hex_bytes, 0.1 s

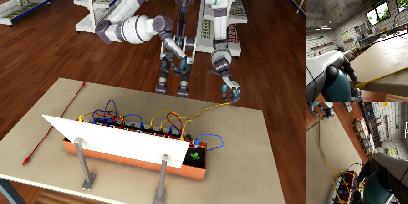R 116 611 898, -28 77 -57, 89 -1 -45, 12, tips 24 35 133, 26 81 135, 8 54 93. L 500 861 984, 0 86 -51, -43 46 78, 10, tips 24 -37 133, 26 -79 135, 9 -54 93. Base. Camera 861, 3 66 75, 100 -4 0

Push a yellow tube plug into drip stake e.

800800800800800800E4D80080080080080080080080080080780282D80E80C802EBA800800800800800800800800800800800800
